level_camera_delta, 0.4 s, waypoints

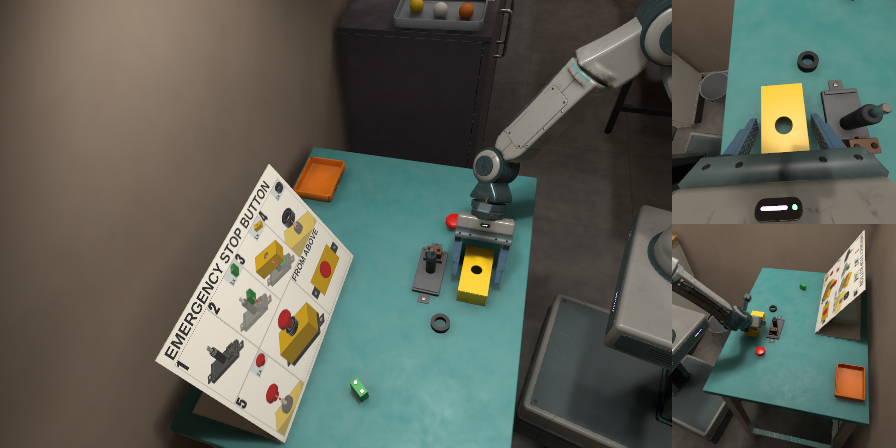R 198 862 557, -20 77 -61, -95 0 31, 76. Base. Camera 893, -9 77 64, 99 11 0

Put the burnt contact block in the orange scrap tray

R500489500500500500500 B500500500
